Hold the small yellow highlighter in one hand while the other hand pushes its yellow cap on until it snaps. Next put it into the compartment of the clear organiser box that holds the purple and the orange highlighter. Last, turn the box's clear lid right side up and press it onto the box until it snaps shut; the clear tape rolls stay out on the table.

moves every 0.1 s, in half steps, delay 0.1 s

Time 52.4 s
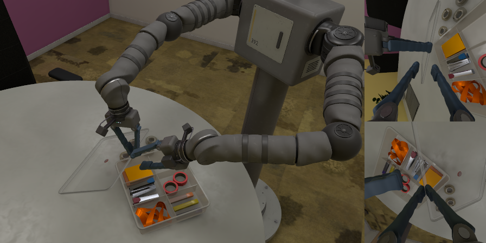C540 R473697433522597492409524535000e497618511 L477689418422555530552583482035e609636392

hold
L498504504
L498502501
hold
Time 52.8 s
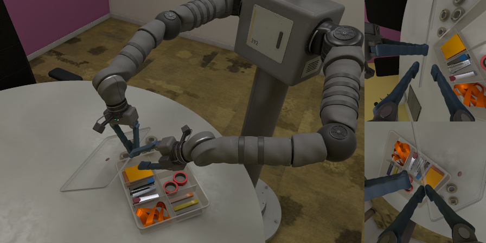C540 R473696433524597490411526536000e496618512 L476691420423555531551583480035e608637392

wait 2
L479516508
L457530517
L440544525
L437544527
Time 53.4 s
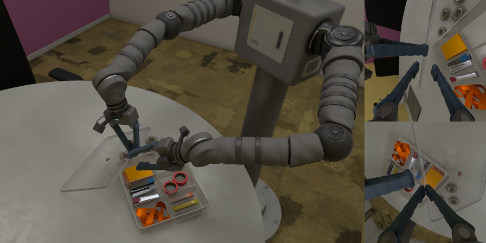C540 R473696433524597490411526536000e496618512 L472694421423555531551583480035e602640395

L445538522
L457530517
L475520509
L488510503498500501500
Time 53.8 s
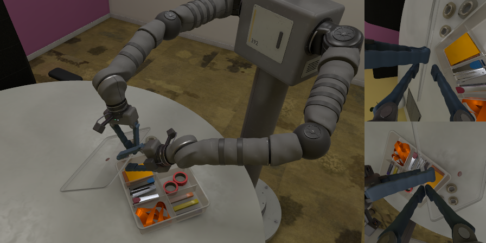C540 R473696433524597490411526536000e496618512 L464700425423555532551583480035e595644400

hold
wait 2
L500500500500500500465
hold
hold
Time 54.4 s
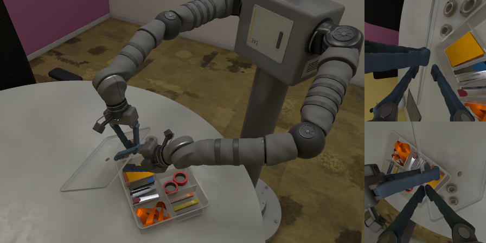C540 R473696433524597490411526536000e496618512 L463701425423555531551583479035e594644401

hold
hold
hold
hold
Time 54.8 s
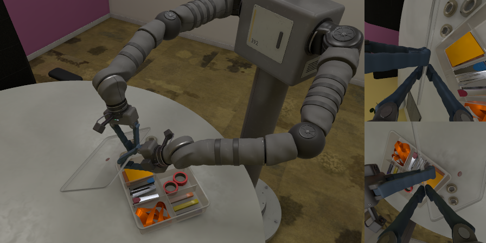C540 R473696433524597490411526536000e496618512 L463701425423555531551583479002e594645401

hold
R500500500502500499510
R500500500502500499508
hold
hold
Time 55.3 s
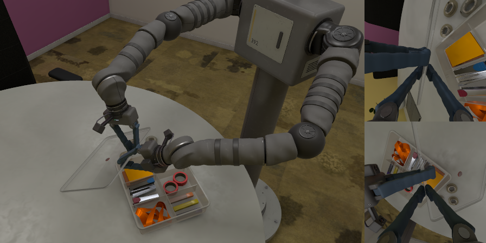C540 R473696433524596490411526537016e497618511 L463701425423555531551583479002e594645401

hold
hold
R498494501
R497482502
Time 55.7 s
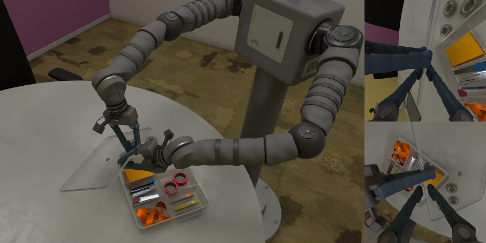C540 R473696433525596491411526537014e497618511 L463701425423555531551583479002e594645401

R492468503
R490458504
R490460504
R492474503
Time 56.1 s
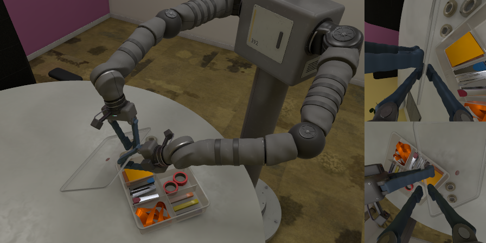C540 R472689434524597491411526537014e496615512 L463701425423555531551583479002e594645401

hold
hold
hold
hold
Le498486497
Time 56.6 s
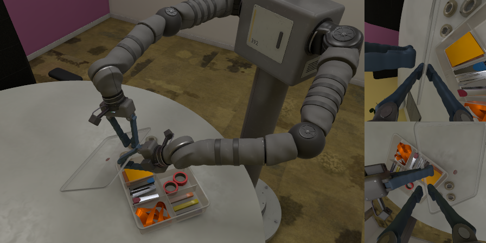C540 R471689434524597491411526537014e496614512 L463701425423555531551583479002e594645401

Le493468493
L500498500e486454490
Le485448491
Le482450494
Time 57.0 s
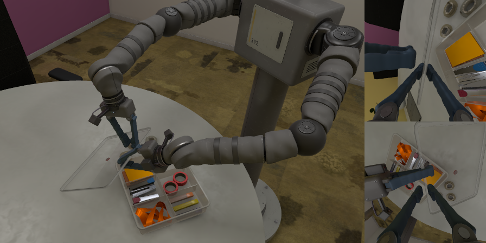C540 R471689434524597491411526537014e496614512 L463701425423555531551584479002e592639400

Le483452496
Le483456499
Le484460501
L500500500e484464501
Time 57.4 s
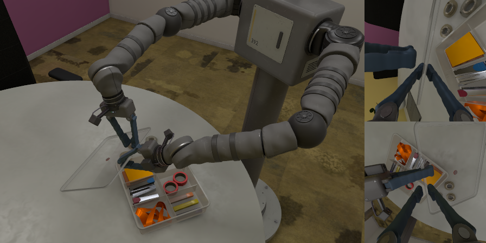C540 R471689434524597491411526537014e496614512 L463701425423555531551583479002e590631399

R496492505 L500496500e488468500
R480470522498502501500 L502484499499498503500e495468496
R463446539 L501470497499494506500e502462492
R447428554498502504500 L501458497497492507500e505454490
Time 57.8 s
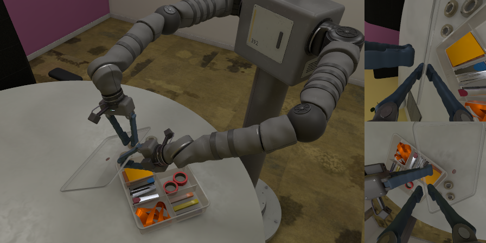C540 R469685436524597490411526537014e493611515 L463699425422554530550584479002e588626399

R444418561498500504500 L502450496498488508500
R440410566498502504500 L503446493499486510500
R437404570498502504500 L506444491504482510500
R440404570497502507500 L509442488512474509500
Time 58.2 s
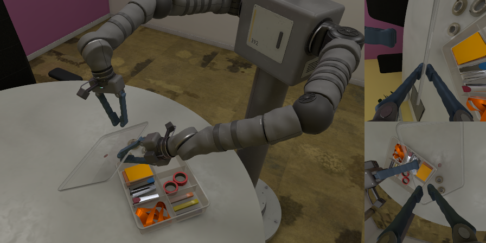C540 R458669448521597488410524538014e486601527 L463689424416550522547587484002e589616397

R444406565497502507500 L511444484520468506500
R453414560497502507500 L513448480528464506500e516450492
R460424553498502504500 L515454479531464504500e521466489
R469436545498502504500 L517460478534466505500e527482486
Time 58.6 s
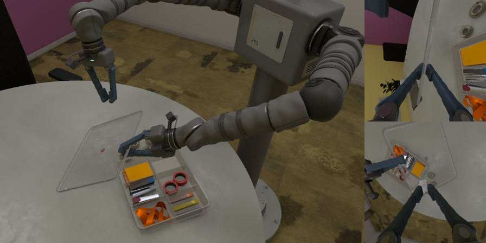C540 R450655458517597486410521538014e482592537 L466681420411545512546589507002e591607396

R477444538498502504500 L520464478535468507500e528492485
R481450533499502506500 L519468481536468508500e530502484
R485456528499502506500 L519470481536468508500e532508483
R490460525498502504500 L519474481536468508500e534516483
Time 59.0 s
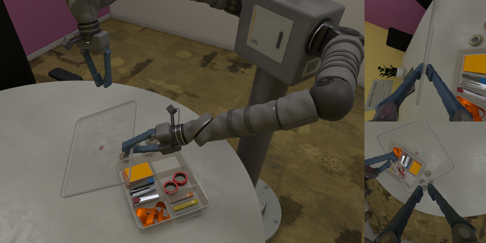C540 R447647463515598485410520539014e481586544 L468676418409540505540587529002e596605394

R492464521498502504500 L519476481538470507500
R495468519498502504500 L520478483539470509500
R500474514498502504500 L521480485540472511500
R501476513498502504500 L522482486538472512500
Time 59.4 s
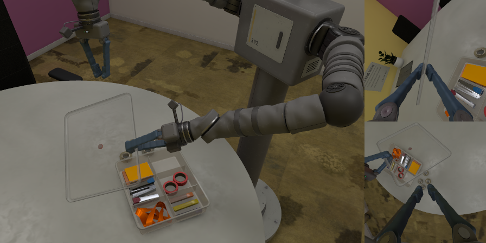C540 R446642466512598483410518540014e481583549 L472672415407536497529579554002e601609391

R505480511498502504500 L522484486539474513500
R506482510498500504500 L523486488539474513500
R508484509498502504500 L523488488540474515500
R510488505498502504500 L522488491540474515500
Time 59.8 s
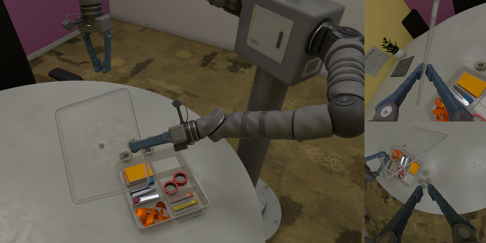C540 R447639468510598481410516540014e481581553 L475670412406531490514566574002e607615389

R511490503498502504500 L524490492538476516500
R513492502498500504500 L525492494538476516500
R514492500498500504500 L525492494539476518500
R516494499498502504500 L524494497540478520500
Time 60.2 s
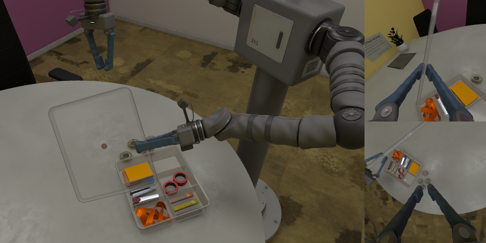C540 R449637468507598480410515541014e480579556 L480668411405525482495546589002e612624388

R518496498498502504500 L524494497539478521500
R518500496498502504500 L526496500539478521500
R520502495 L526498500539480521500
R524504492498502504500 L526500505540480522500
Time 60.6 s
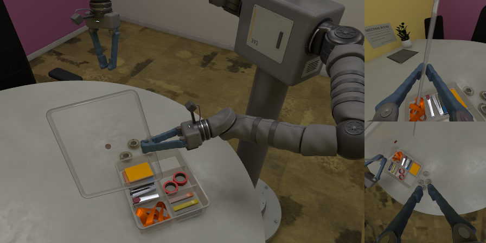C540 R452637468505598479410513541014e480579559 L484668411405520476482526595002e617633389

R525504491 L526500505538482523500
R525506491498502504500 L526500507538482523500
R524508490 L526502507539482525500
R526510489498500504500 L527504509539482525500e516556518
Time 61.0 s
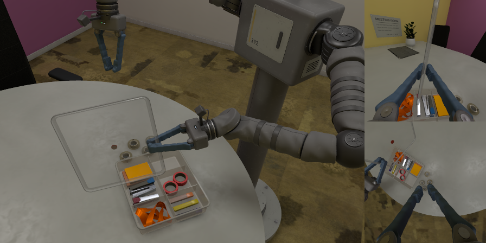C540 R456638466503597478410512542014e480579560 L488668412406514470470502595002e620642391

R526510489498500504500 L526506512537484526500e514556519
R529512487498502504500 L527506514536484527500e514556522
R531514485498502504497 L527508516537486529500
R532516483498502504500 L527508516537486529500
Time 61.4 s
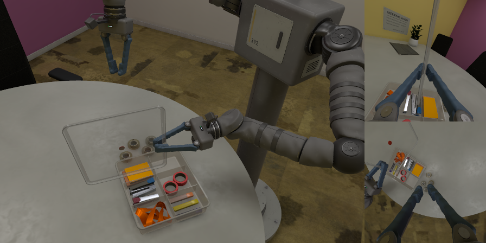C540 R460640464500597476410510543014e480579561 L492669414407507464463476590002e623652394

R532518483 L528510518539488528500
R533520482498502504500 L529512520540492527500
R535522481 L530514521543496523500
R536524478498502504500 L529516524543498523500
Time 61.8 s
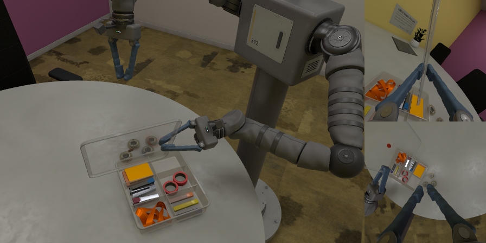C540 R466643461498597475410509544011e480579560 L497671417408502460464451579002e627661399

R537526477498502504500 L527516525543498523500
R538528474496502505500 L527520528543498523500
R542528474496500505503 L527522528543500523500e525536525
R543532471498500504503 L527524528541500521500
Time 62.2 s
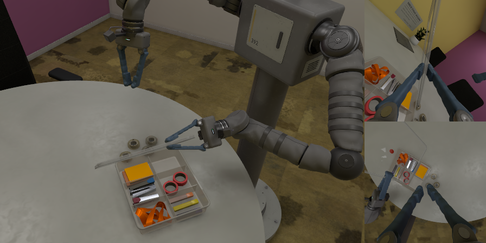C540 R473648457495596474411507544011e480581558 L502675422409500459472426562002e631668403

R545534470498502504497e505502474 L528526530543500520500
R547538469498502504500 L526528531543500520500
R547540466496502505496 L526530531544500522500
R551544464496502505500 L525534532544500522500
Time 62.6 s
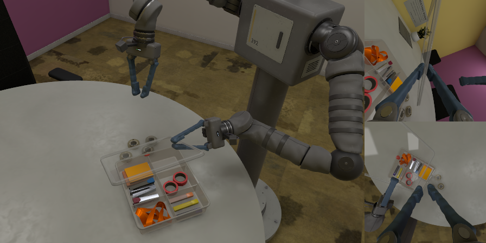C540 R479653452492596473411506545014e480582553 L506679427409500459480412544002e635674408

R551548461496502505486 L522538531543500520500
R555552456497502507500 L519544531543500520500
R559558454497502507500 L518550529543500520500e522532536
R563566447495502508500 L515558528545500519500
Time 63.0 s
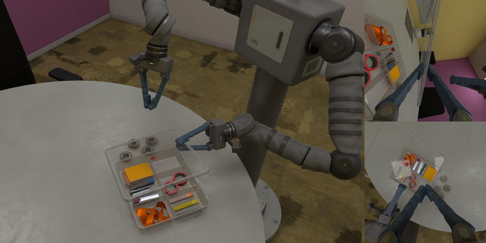C540 R489663444488595471411503546000e482584545 L510687432409500459493402517002e640680414

R567572442495502508500 L510568524539500518500
R568578439495504508500 L507580519529500513500
R561572443495504508500 L504582514
R545554458496502505500 L503564508507502503500
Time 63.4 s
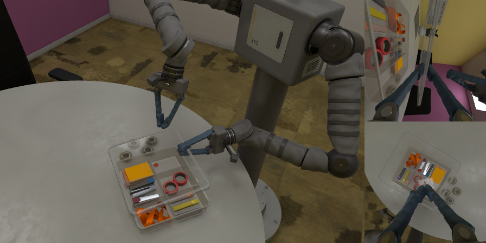C540 R499674435484594470412501548000e486590532 L511698435409500459500400501002e642686421

R526532477 L500540504
R511514488 L501520502
hold
hold
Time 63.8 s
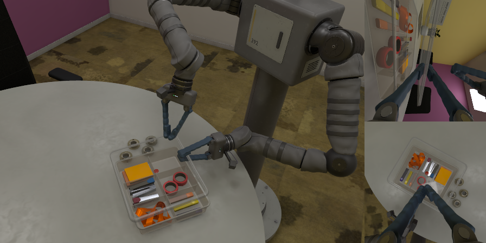C540 R502678432483593468412500548000e487592528 L511703436408500460500400500002e642687422

hold
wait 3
R469524477 L502514499502498499500
R438548449 L505530497502496496500
R412568430 L505540497503496493500
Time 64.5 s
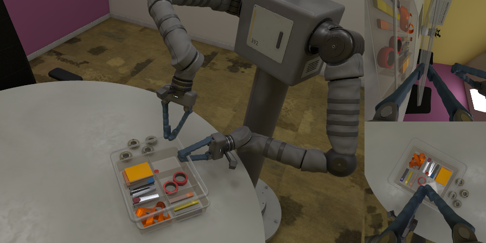C540 R500680430483593468412500548000e487595526 L511704436409501459499400500002e642687423

R405574423 L505538497e499504506
R402574422 L503534498501498494500e497502502
R402576422 L504530500501500494500
R411576428 L506520501502500496500
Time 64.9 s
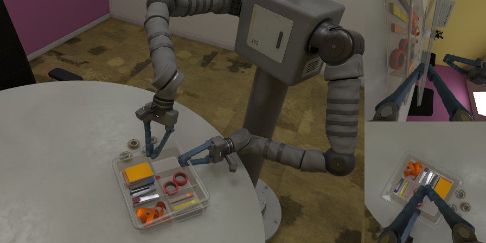C540 R485692418484594469412501548000e492609517 L512711435409504458496400498002e642688424

R424578439 L509510504
R448576457 L510504505
R468572475 L513500506
R485566488 L513500506
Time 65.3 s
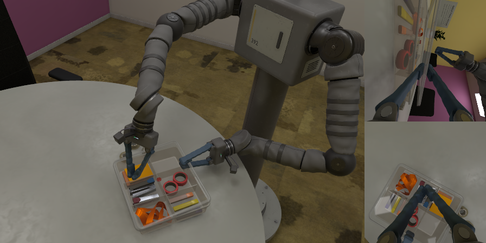C540 R473706408484594469412501548000e501623507 L514712436409506458495400498002e643688424

R494560494 L513500506
R498542497
hold
hold
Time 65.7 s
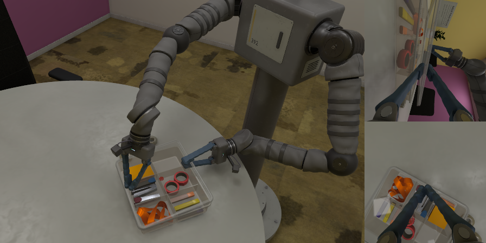C540 R472713408484593469412501548000e505629505 L515712436409506458495400498002e645688424

hold
hold
R500502500
R500506500
R500508500
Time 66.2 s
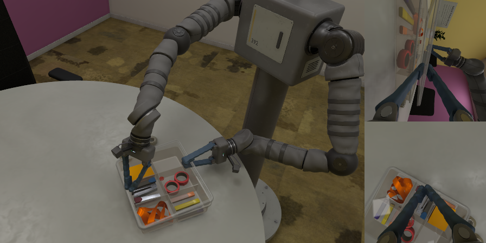C540 R472714408483593468412500548000e505629505 L515712436409506458495400498002e645688424

R500510500
R500510500
R500512500
R500510500
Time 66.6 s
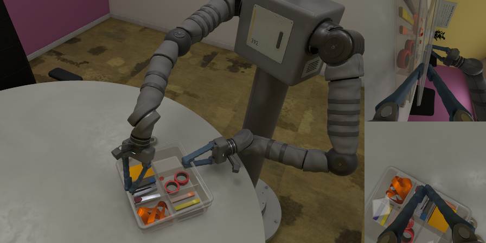C540 R472716408483593468412500548000e506630505 L515712436409506458495400498002e645688424

R500510500
R500500500 L500500500
hold
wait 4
R500506500 L499490498502500496500
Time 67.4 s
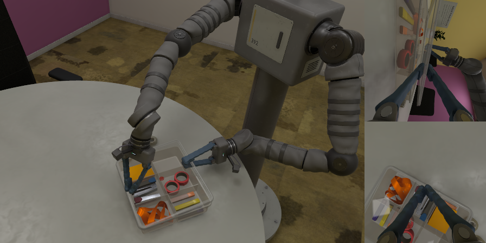C540 R472716408483593468412500548000e506631505 L515712436409506458495400498002e645688424

R500510500 L499482498503500493526
L499482498503500493500
hold
hold
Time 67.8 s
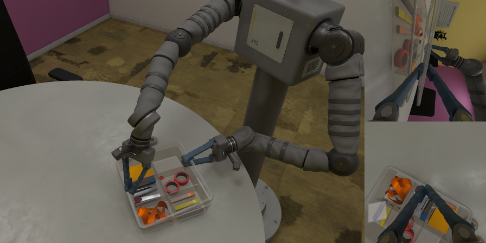C540 R472716408483593468412500548000e506631505 L515710436410509458492400496027e645687423

R501510502
hold
L498500501501500497500
R501512502 L497502499506500487500
R501514502 L496502498512500474500
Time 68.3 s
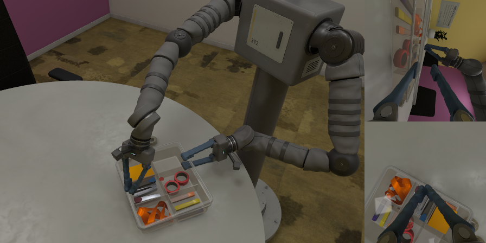C540 R472716408483593468412500548000e506631505 L515710436410511458490401495032e645687423

R501516502 L496504498517500463500
L499504498520500460500
L500506500520500457500
R501518502 L504506502520500457500
